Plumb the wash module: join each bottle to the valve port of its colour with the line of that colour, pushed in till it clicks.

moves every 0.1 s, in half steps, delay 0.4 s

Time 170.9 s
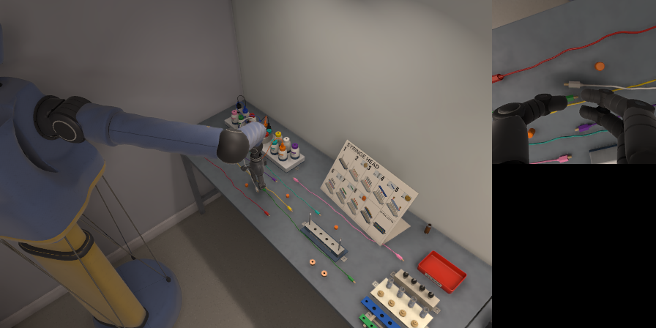C544 R479838554500600500470500595019t500478658i515520660m485520660e465688466

R497520497
R498512498
hold
hold
R498496498
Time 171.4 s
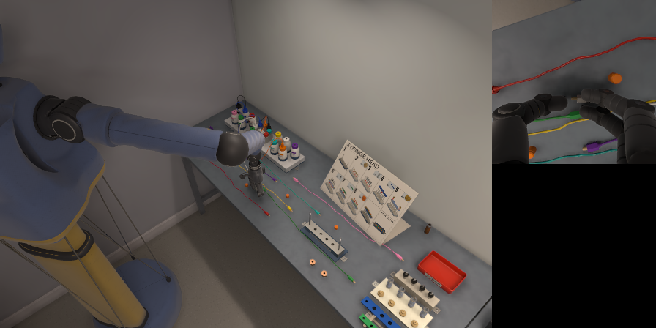C544 R478847550499600500469500595019t500478658i515520660m485520660e464692466

hold
R496496499
R491496498
R485496495
R476496491
R471496488
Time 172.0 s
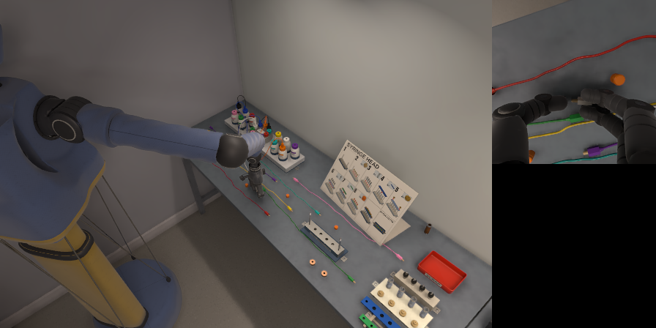C544 R477847550500600500469500595019t500478658i515520660m485520660e464693466

R467496489
R467498491
R472498492
R480494492
R489480496500504500500
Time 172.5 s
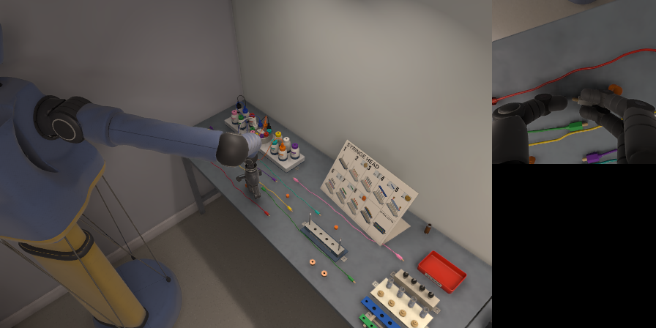C544 R471847548500600500469500595019t500478658i515520660m485520660e464690465

R496466501500514500500
R499458504500534500500
R496460509500554500500
R496466511500564500500
R496476511500566500500
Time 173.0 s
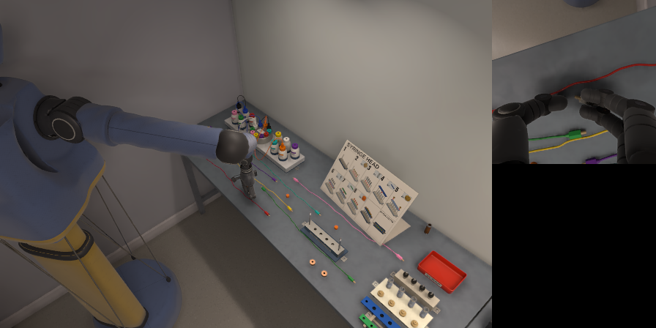C544 R467844547500600500473500596019t500478658i515520660m485520660e465685465

R496484511500566500500
R497490513500566500500
R497492513500566500500
R496494511500566500500
R496496511500566500500
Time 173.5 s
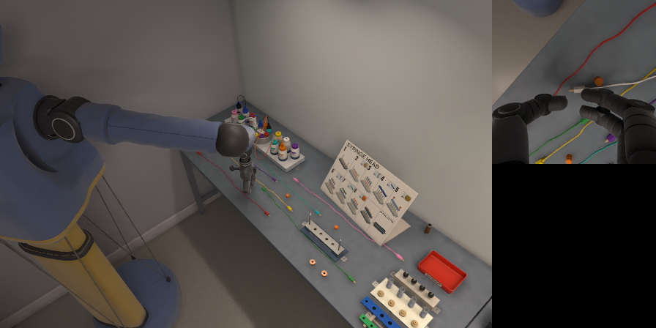C544 R467837550500600500535500594019t500478658i515520660m485520660e465681466

R496498511500566500500
R497500513500566500500
R495502513500566500500
R496502511498562498500
R498502509500554498500
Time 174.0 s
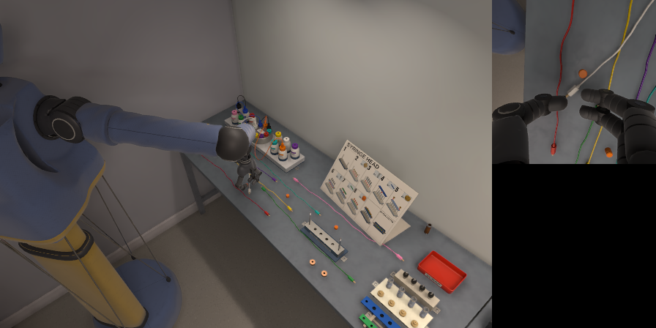C544 R467836554500600500580500560019t500478658i515520660m485520660e465685465

R495502505500540500500
R497500503500526500500
R498498500500514500500
hold
hold
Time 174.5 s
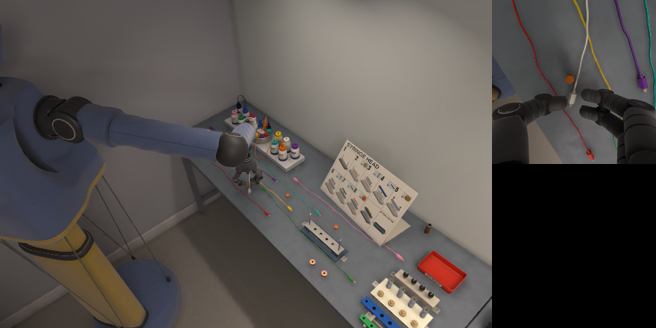C544 R466838557500600500600500509019t500478658i515520660m485520660e464692465

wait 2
R498514500500506498500
R498532500500510498500
R498540500500508500500
R498536500
R498526498
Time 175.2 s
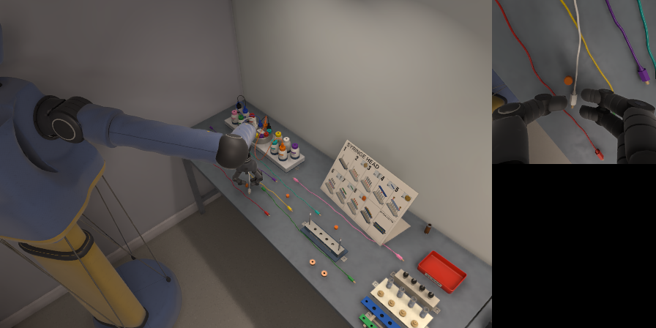C544 R466839557500600500600500504019t500478658i515520660m485520660e463695465

R498514498
R498504498502502498500
hold
R498496498500500500500
Rt500504500i500495500m500496500
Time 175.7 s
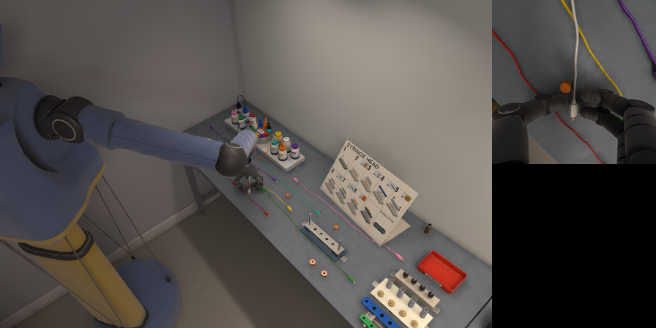C544 R466848557500600500600500500019t500478658i515520660m485520660e461704465

Rt500505500m500495500
Rt500505500i500495500m500495500
Rt500504500i500495500m500495500
Rt500503500i500495500m500495500
Rt500503500i500495500m500495500
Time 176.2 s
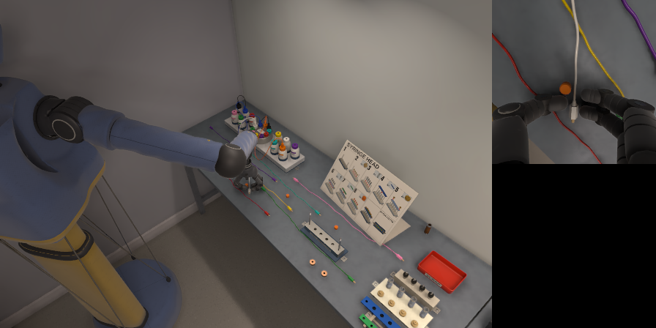C544 R466849557500600500600500500015t500480658i515518660m485518660e461704465

Rt500501500i500494500m500499500
Rt500502498i500498498m500497498
hold
Rt500503498i500499498m500496498
Ri500499500
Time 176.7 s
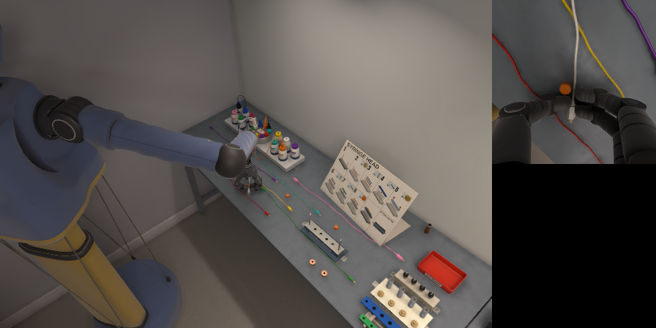C544 R466849557500600500600500500003t500485659i515510661m485512661e461704465

Rt500502500
hold
Rt500502499i500499500m500497499
Rt500503499m500496499
Ri500498499
